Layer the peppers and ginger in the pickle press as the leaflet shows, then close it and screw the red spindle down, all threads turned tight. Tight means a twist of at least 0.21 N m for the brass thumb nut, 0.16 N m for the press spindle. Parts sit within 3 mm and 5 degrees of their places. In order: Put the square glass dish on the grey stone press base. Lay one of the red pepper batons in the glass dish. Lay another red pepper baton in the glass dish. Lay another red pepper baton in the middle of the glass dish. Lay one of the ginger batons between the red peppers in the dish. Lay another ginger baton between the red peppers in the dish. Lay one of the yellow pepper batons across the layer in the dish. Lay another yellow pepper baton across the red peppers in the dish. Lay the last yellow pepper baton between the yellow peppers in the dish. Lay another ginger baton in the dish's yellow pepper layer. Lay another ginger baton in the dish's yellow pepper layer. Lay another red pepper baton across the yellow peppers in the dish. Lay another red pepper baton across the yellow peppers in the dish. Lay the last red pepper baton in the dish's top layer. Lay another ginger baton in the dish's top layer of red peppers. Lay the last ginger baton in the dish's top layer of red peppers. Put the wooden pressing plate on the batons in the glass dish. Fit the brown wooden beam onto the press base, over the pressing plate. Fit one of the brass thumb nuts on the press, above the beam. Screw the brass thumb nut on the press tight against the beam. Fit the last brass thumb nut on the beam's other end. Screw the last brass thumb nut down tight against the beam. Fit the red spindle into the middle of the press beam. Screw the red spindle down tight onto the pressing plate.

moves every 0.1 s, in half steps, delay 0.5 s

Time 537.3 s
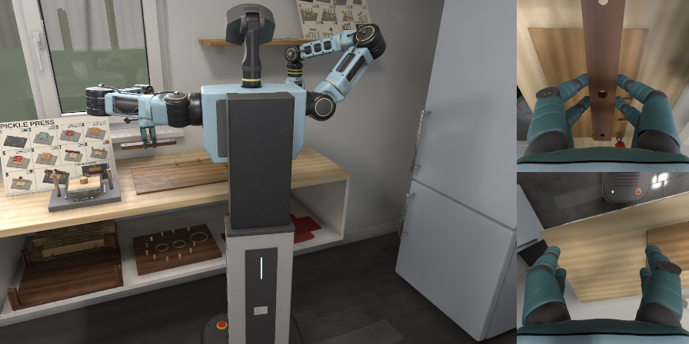C522 R536585629500600500401500484112t519434631i519566631m481566631r481434631e594516580 L377624629500600501463499593030t518523630i519477631m481477630r481523630e367564553

L393498378e519530413
L393498378e523530418
L395500380e523526431
L400500386
L409500394
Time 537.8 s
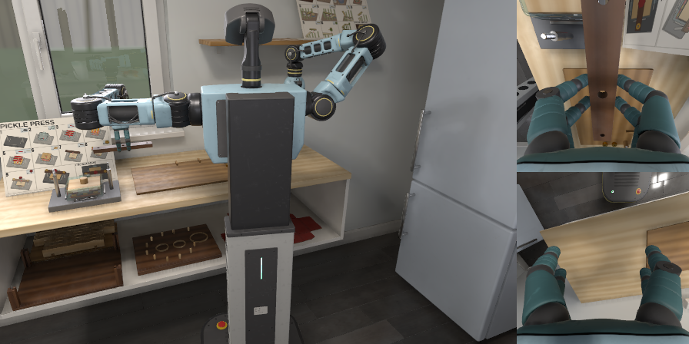C522 R536585629500600500401500484112t519434631i519566631m481566631r481434631e594516580 L357621607500600501463499593030t518523630i519477631m481477630r481523630e367569531

L428498415
L449498437
L470498462
hold
hold
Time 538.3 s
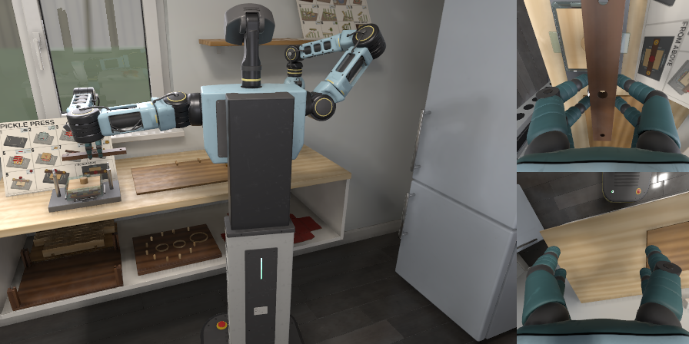C522 R536585629500600500401500485112t519434631i519566631m481566631r481434631e594516580 L337621586501600501463500593030t518523630i519477631m481477630r481523630e371573518

hold
hold
hold
hold
hold
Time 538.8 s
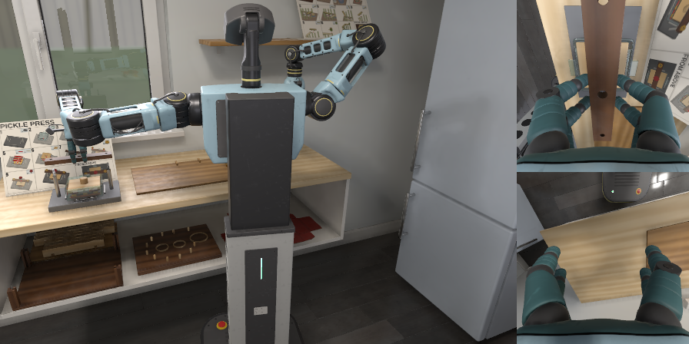C522 R536585629500600500401500485112t519434631i519566631m481566631r481434631e594516580 L331621578500600500463500593030t518523630i519477631m481477630r481523630e373574515

L504496499
L506496498
hold
hold
hold
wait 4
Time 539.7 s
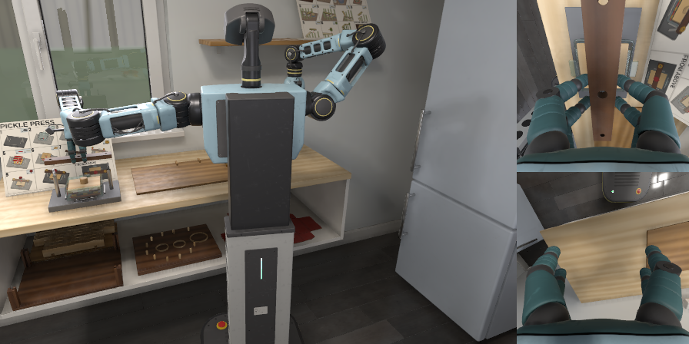C522 R536585629500600500401500485112t519434631i519566631m481566631r481434631e594516580 L331621578500600500463500593030t518523630i519477631m481477630r481523630e373574515

hold
L502506499
L502516499
L502524499
L502528499t500483494i500530486m500530486r500472488
L503526497
L503522497
L503518497
L502516499
hold
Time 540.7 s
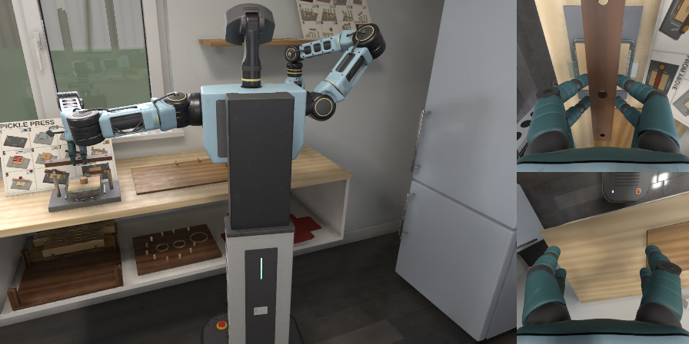C522 R536585629500600500401500485112t519434631i519566631m481566631r481434631e594516580 L331624578500600500463500593030t518523630i519477631m481477630r481523630e373574515

hold
L504500499
Le502510499
L503498497
hold
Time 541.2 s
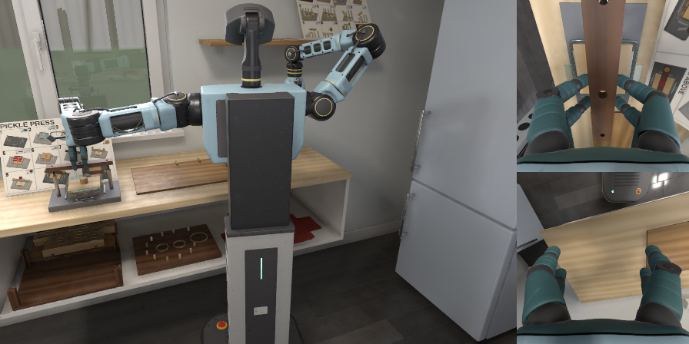C522 R536585629500600500401500485112t519434631i519566631m481566631r481434631e594516580 L331628578500600500463500593030t518523630i519477630m481477630r481523630e373574515

hold
hold
hold
L504506499
L504516499
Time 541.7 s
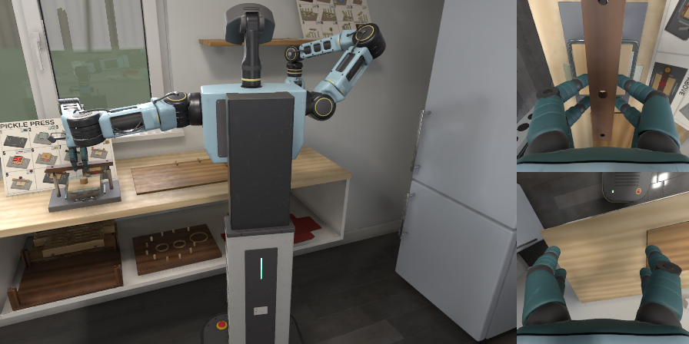C522 R536585629500600500401500485112t519434631i519566631m481566631r481434631e594516580 L331629579500600500463500593030t518523630i519477630m481477630r481523630e373575515

L504524499
L501526497
L501520497
hold
hold
hold
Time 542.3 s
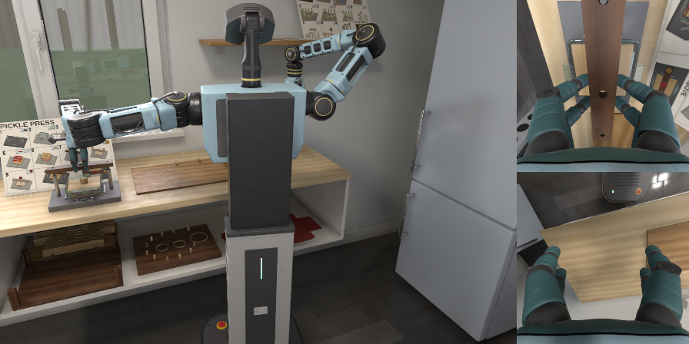C522 R536585629500600500401500485112t519434631i519566631m481566631r481434631e594516580 L331631578500600500463500593030t518523630i519477630m481477630r481523630e373575515

hold
Lt500487496i500523491m500523491r500478492
Lt500496499i500508498m500508498r500492498
Lt500501500i500499500m500499500r500501500
Lt500503500i500497500m500497500r500503500
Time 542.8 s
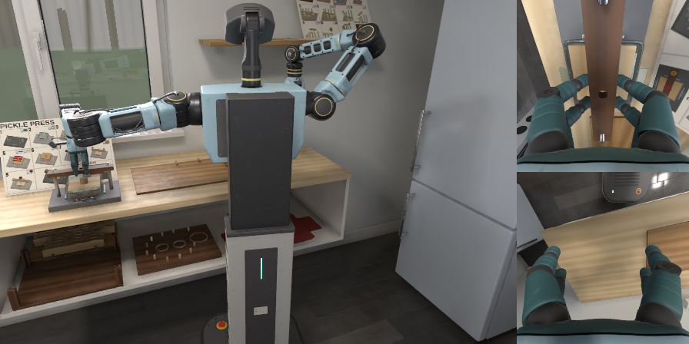C522 R536585629500600500401500485112t519434631i519566631m481566631r481434631e594516580 L331634578500600500463500593030t518523630i519477630m481477630r481523630e373575515

Lt500505500i500495500m500495500r500505500
Lt500507500i500493500m500493500r500507500
hold
Lt500503501
L504496499t500501501
L504488499
L504474499
L501456497
L501442497t500494500i500506500m500505500r500495500
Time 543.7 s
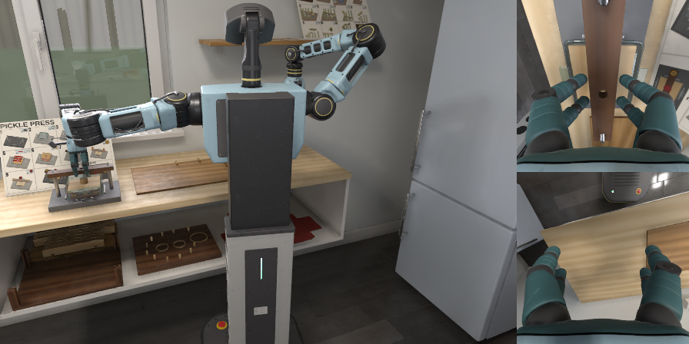C522 R536585629500600500401500485112t519434631i519566631m481566631r481434631e594516580 L331633578500600500463500593046t518531630i519469631m481469631r481531631e373575515

L501440497t500496500i500503500m500503500r500497500
L504446499t500494499i500510499m500510499r500490499
L504462499t500496500i500504500m500504500r500496500
Lt500495500i500504500m500504500r500496500
Li500504501m500503501r500497501
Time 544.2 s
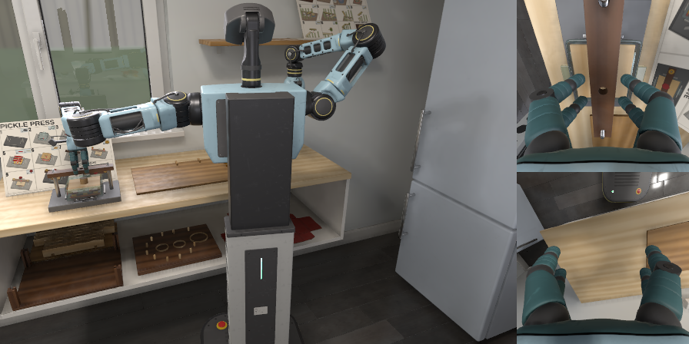C522 R536585629500600500401500485112t519434631i519566631m481566631r481434631e594516580 L331630578500600500463500593047t518532631i519468631m481468631r481532631e373574515

Lt500496501m500504501r500496501
Lt500497500i500504500
Lt500495498i500507498m500507498r500493498
Lt500499500i500501500m500502500r500498500
hold
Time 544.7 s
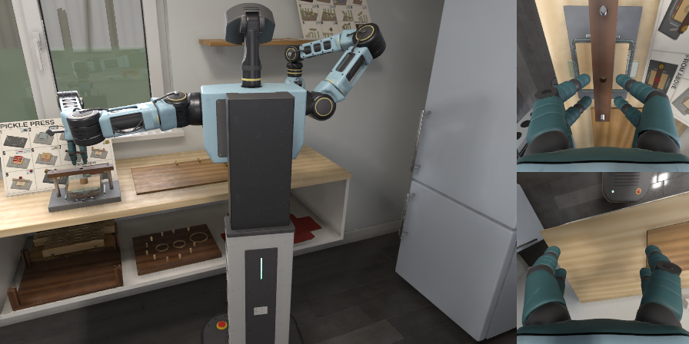C522 R536585629500600500401500485112t519434631i519566631m481566631r481434631e594516580 L331622578500600500463500593032t518524631i519476631m481475630r481525630e373573515

hold
hold
hold
hold
B505493503
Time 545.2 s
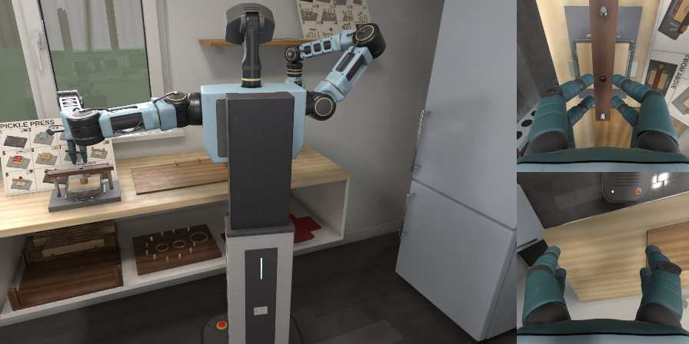C522 R536585629500600500401500485112t519434631i519566631m481566631r481434631e594516580 L331622578500600500463500593024t518520631i519480631m481480631r481520631e373573515

B514482508
B524469514
B530460517
B533457519
L504498505 B530460517
B523469514
B513482508
hold
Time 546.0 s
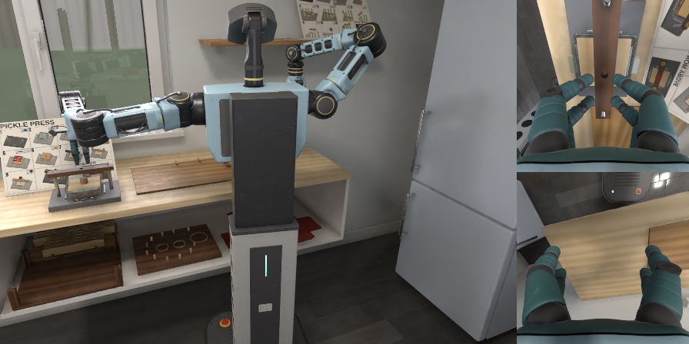C522 R540584637500600500402500482112t519434631i519566631m481566631r481434631e602516593 L336622580500600500461500592024t518520631i519480631m481480631r481520631e383574520

hold
hold
hold
hold
hold
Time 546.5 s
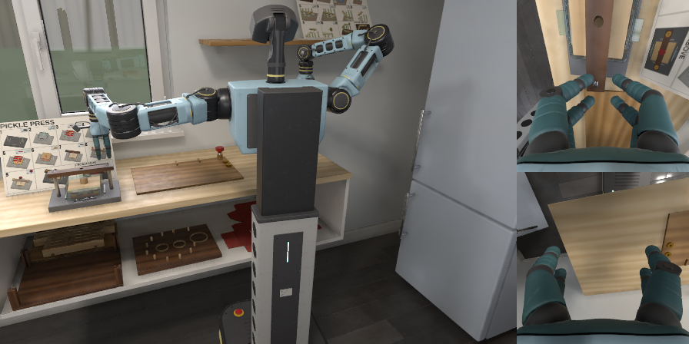C522 R551585655500600499403499477112t519434631i519566631m481566631r481434631e611516609 L349621589500600499457500590024t518520631i519480631m481480631r481520631e395574528

hold
hold
hold
hold
hold
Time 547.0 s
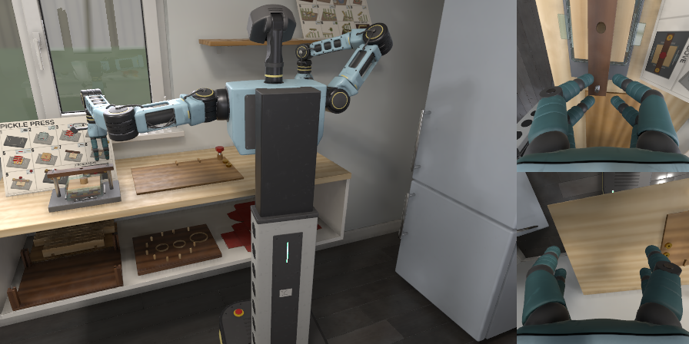C522 R549585654500600500403500477112t519434631i519566631m481566631r481434631e611516609 L348622588500600500457500590024t518520631i519480631m481480631r481520631e395573528

hold
hold
L504498499
L514498504
L528498514
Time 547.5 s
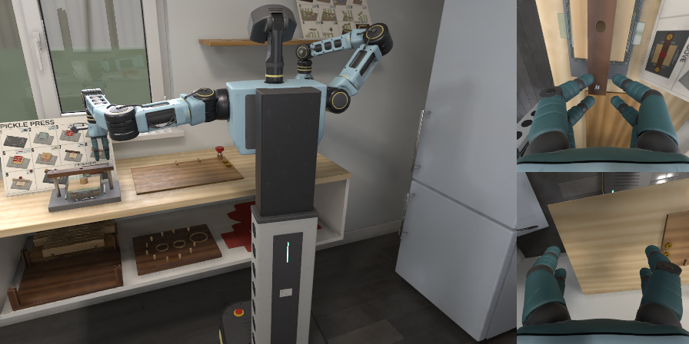C522 R549584654500600500403500477112t519434631i519566631m481566631r481434631e611516609 L348622588500600500457500590024t518520631i519480631m481480631r481520631e395573528

L557498531
L586498547500502500500
L612498561e499502503
L628498570e494504513
L639498577502502499500
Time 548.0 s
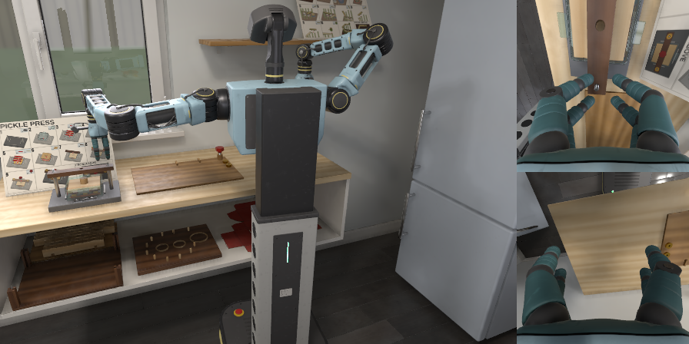C522 R549585654500600500403500477112t519434631i519566631m481566631r481434631e611516609 L349622589500600500457500590024t518520631i519480631m481480631r481520631e395573528

L644502580
L644506580501504497500
L646510579
L644514580
L646518579501502497500
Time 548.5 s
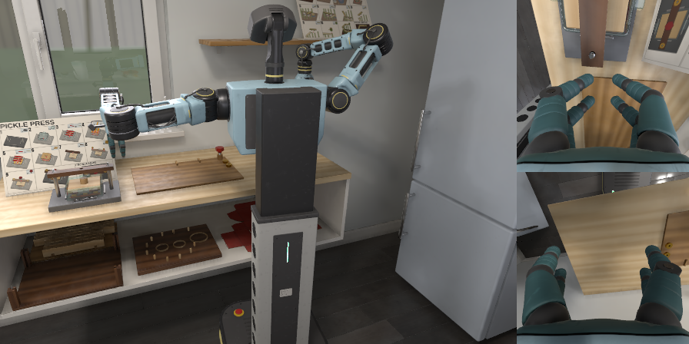C522 R550585654500600500403500477112t519434631i519566631m481566631r481434631e610516609 L366622599499600500457500590024t518520631i519480631m481480631r481520631e394573529

L646520579501502497500
L646520579501504497500
L645520577
L644520580e493472640
L644522580e505470650
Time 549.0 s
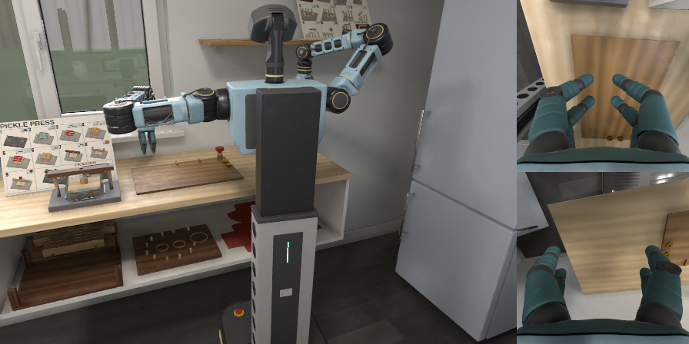C522 R550585654500600500403500477112t519434631i519566631m481566631r481434631e611516609 L392623614499600500459500591024t518520631i519480631m481480631r481520631e389570540

L644522580502502499500e518470657
L644522580502504499500e534472660
L643520578e548484657
L644520580e564490656
L643522578501502497500e576496647
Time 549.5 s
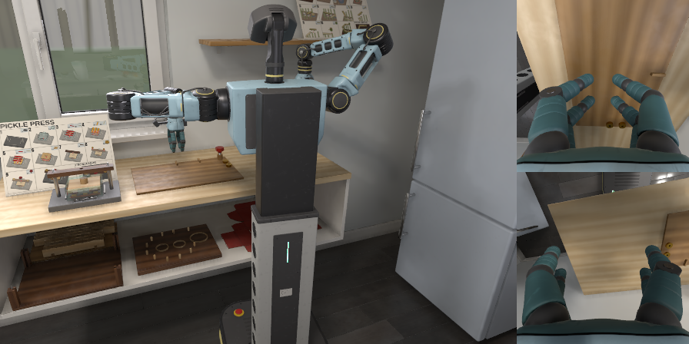C522 R550585654500600500403500477112t519434631i519566631m481566631r481434631e611515609 L418627629499600499460500592024t518520631i519480631m481480631r481520631e386565564

L640530577
L632542571501502497500
L604564555
L572582537504502499500
L541580520
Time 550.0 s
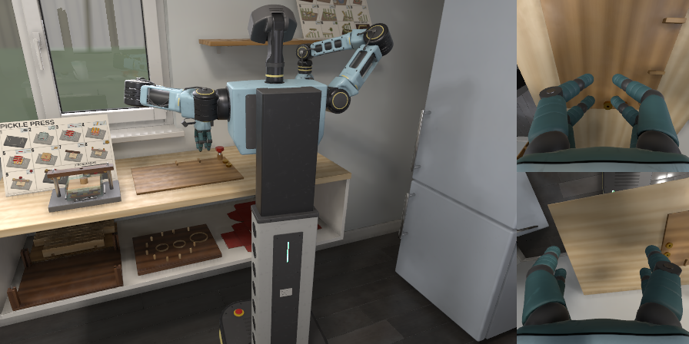C522 R550585654500600500403500477112t519434631i519566631m481566631r481434631e611516609 L444632645499600499462500592024t518520631i519480631m481480631r481520631e395561594

L518566509
L507542502
L502522499
hold
hold
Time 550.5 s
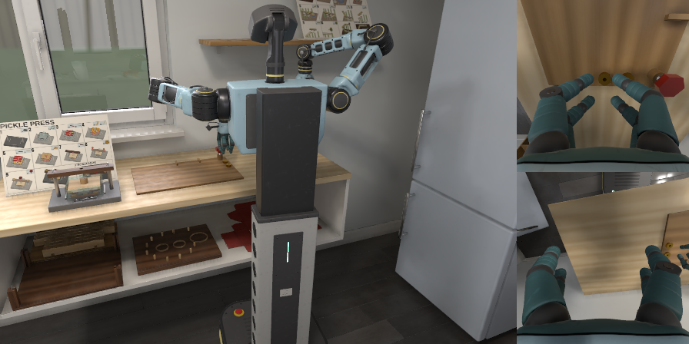C522 R550585654500600500403500477112t519434631i519566631m481566631r481434631e611516609 L465642657499600499463501593024t518520631i519480631m481480631r481520631e408566611

hold
hold
hold
hold
L497500497
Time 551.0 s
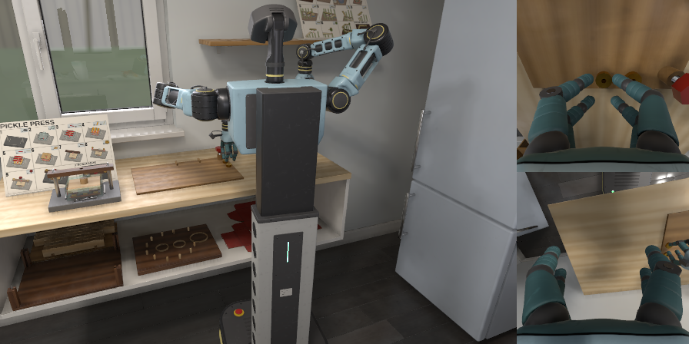C522 R550585654500600500403500477112t519434631i519566631m481566631r481434631e611516609 L466649657500600500463500593024t518520631i519480631m481480631r481520631e410569612

hold
hold
hold
hold
hold
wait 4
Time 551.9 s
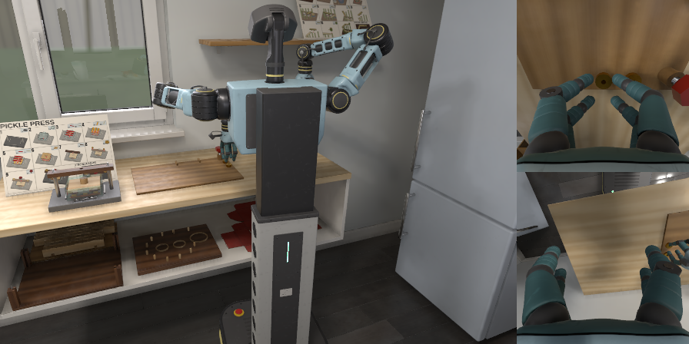C522 R550585654500600500403500477112t519434631i519566631m481566631r481434631e611516609 L466649657500600500463500593024t518520631i519480631m481480631r481520631e409569612

L500508500
L500518500
L500532500
L502542499
L502542499
L502536499500500500500
L501524497
L499512498
hold
Lt500494500i500505500m500505500r500495500
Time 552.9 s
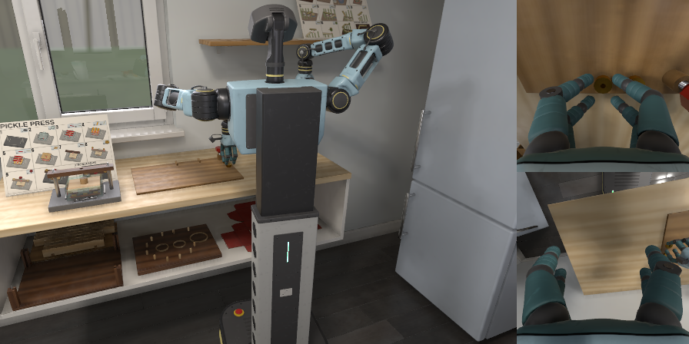C522 R550585654500600500403500477112t519434631i519566631m481566631r481434631e611516609 L466654658500600500463500593024t518520631i519480631m481480631r481520631e410571613

hold
Li500505500m500505500r500495500
Lt500494500i500505500m500505500r500495500
Lt500494500i500505500m500505500r500495500
Lt500494500i500505500m500505500r500495500
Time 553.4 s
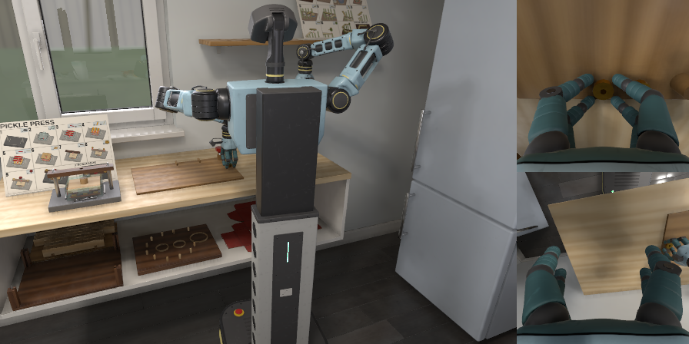C522 R550585654500600500403500477112t519434631i519566631m481566631r481434631e611516609 L466658658500600500463500593023t518520631i519480631m481480631r481520631e411573613

Lt500494500i500505500m500505500r500495500
Lt500494500i500505500m500505500r500495500
Lt500494500i500505500m500506500r500495500
Li500506500m500506500r500494500
Lt500497499i500503499m500503499r500497499
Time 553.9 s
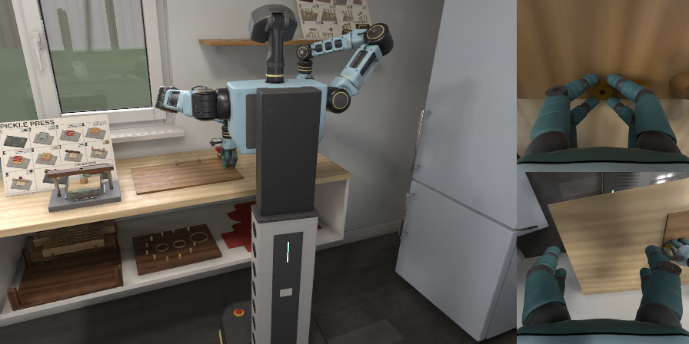C522 R550585654500600500403500477112t519434631i519566631m481566631r481434631e611516609 L466658658500600500463500593007t518511632i519488631m481487631r481512631e411573613

Lt500492497i500510496m500510496r500491496
Lt500489495i500515493m500515493r500485493
Lt500487494i500519491m500519491r500482491
hold
Lt499492496i500513493m500516492r500484492
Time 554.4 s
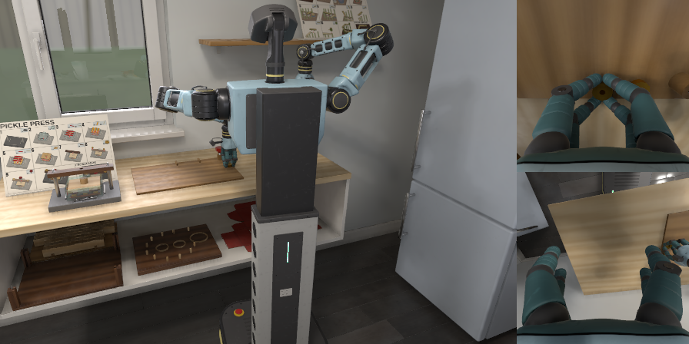C522 R550585654500600500403500477112t519434631i519566631m481566631r481434631e611516609 L466657658500600500463500593000t519507632i519491632m481491632r481508632e411573613

Lt498493497i500512494m500512494r500487494
hold
hold
L499488498t498495497i500511495m500511495r500488495
L499472498i500510495m500510495r500489495
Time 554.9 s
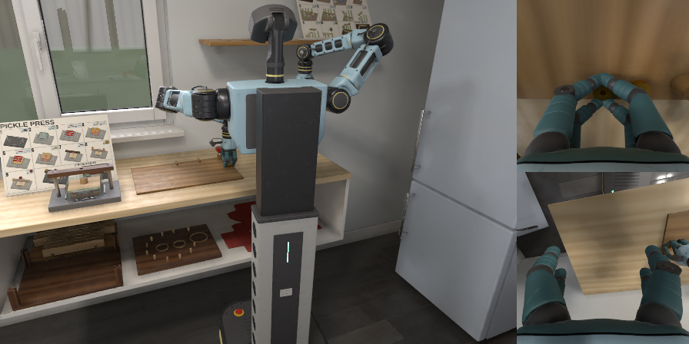C522 R550585654500600500403500477112t519434631i519566631m481566631r481434631e611516609 L466658658500600500463500593000t520502630i519496631m481495630r481505631e411573613

L499442498
L499414496t499494497i500512494m500512494r500487493e487454494
L491394492500496500500t499493496i500513493m500513493r500485492
L476386485500490500500
L445400468498474501500
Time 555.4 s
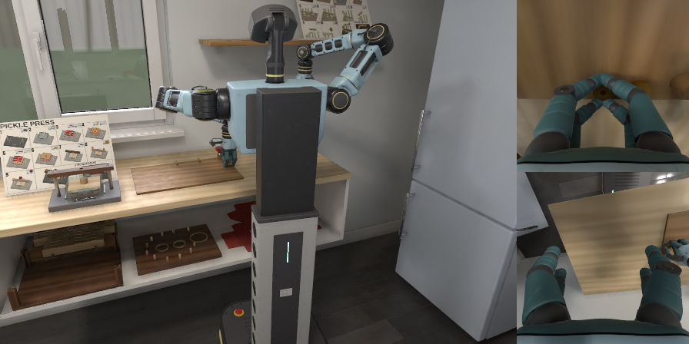C522 R550585654500600500403500477112t519434631i519566631m481566631r481434631e611516609 L466657658500600500463500593000t520502630i519495631m481495631r481506631e411572613

L411420450497460499500t498492496i500515492m500515492r500484492
L383444437497446499500
L369460427497438499500
L363470422498436501500
L361474421498434501500
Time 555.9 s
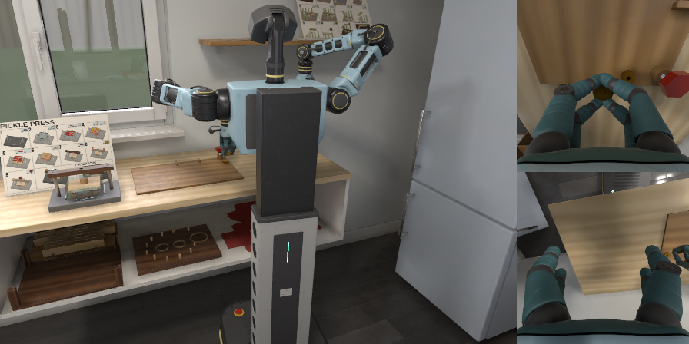C522 R550585654500600500403500477112t519434631i519566631m481566631r481434631e611516609 L463639656500600501459499591000t520501630i519495630m481495630r481505631e406564609

L361476421498434501500
L359476422498432501500
L359476422498432501500
L358476420498432501500
L358476420498434501500
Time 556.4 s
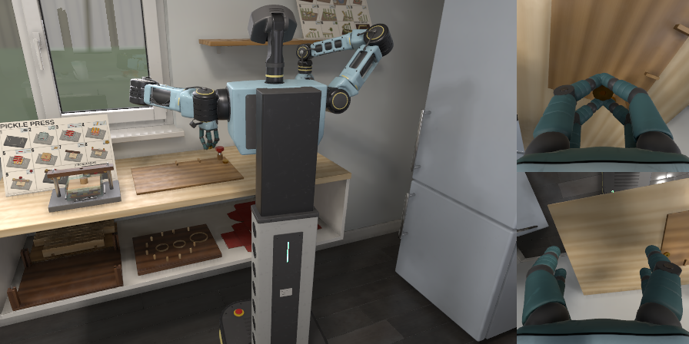C522 R550585654500600500403500477112t519434631i519566631m481566631r481434631e611516609 L443631645501600501432500573000t520501630i519495630m481496630r481505631e394561591

L360476419499434503500m500514493
L361476421499434503500
L361476421497432503500e523526406
L359476422496432501500
L358478420498432501500t498493496r500485492
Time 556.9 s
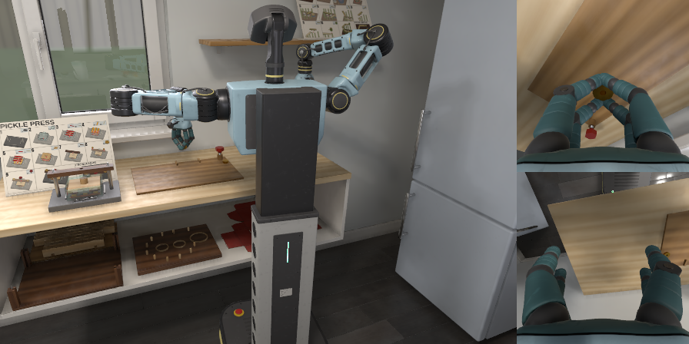C522 R550585654500600500403500477112t519434631i519566631m481566631r481434631e611516609 L413626630501600501406501533000t520501630i519495630m481496630r481505631e386566558

L360484419498432501500
L358488420498432501500r500484492
L360494419499432503500t498492496m500515492e515512465
L358496420499434503500e511510477
L366498423499436503500e506508487
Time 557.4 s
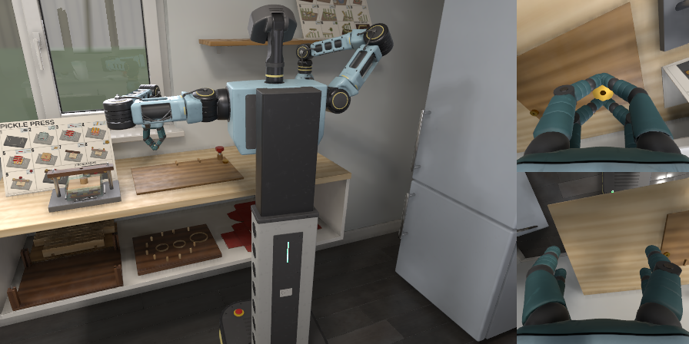C522 R550585654500600500403500477112t519434631i519566631m481566631r481434631e611516609 L387621615501600500400501491000t520501630i519495630m481496630r481505631e390570539

L379498430499442503500e501504497
L404500442499452503500
L431498458499466503500
L459498474499480503500
hold
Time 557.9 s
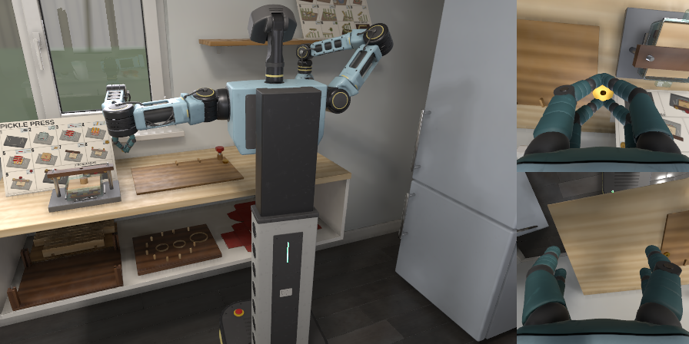C522 R550585654500600500403500477112t519434631i519566631m481566631r481434631e611516609 L360620601501600501413501450000t520501630i519495630m481496630r481505631e392573532

hold
hold
hold
hold
hold
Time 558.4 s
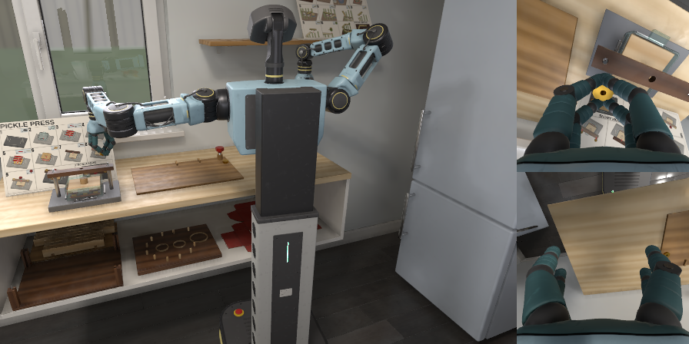C522 R550585654500600500403500477112t519434631i519566631m481566631r481434631e611516609 L347620594501600500427501432000t520501630i519495630m481496630r481505631e392573532

hold
L504496499
hold
hold
L504498499
L504498499
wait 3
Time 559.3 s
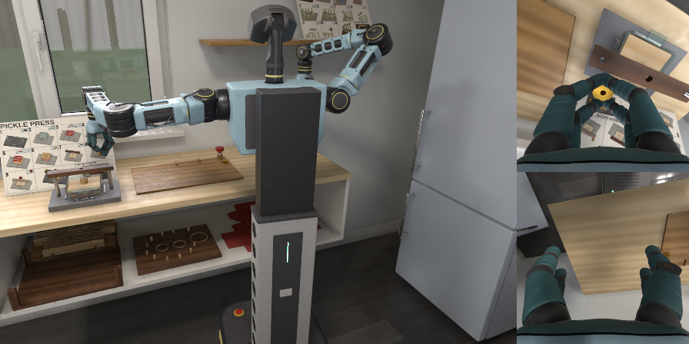C522 R550585654500600500403500477112t519434631i519566631m481566631r481434631e611516609 L346620593500600500427500432000t520501630i519495630m481496630r481505631e392573532

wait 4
L510500492
L516504484500498500500
L528510471
L538514462
L536520464
L527524474502500499500
L516526484
L508524491
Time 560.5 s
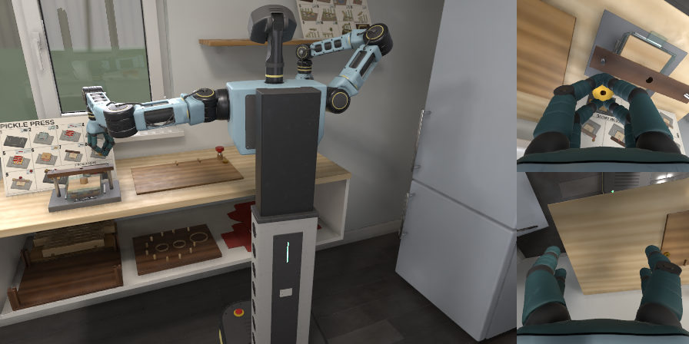C522 R550585654500600500403500477112t519434631i519566631m481566631r481434631e611516609 L348621592500600500427500432000t520501630i519495631m481496630r481505631e393573530

L503520497
L503516497e502508499
L504512499
hold
hold
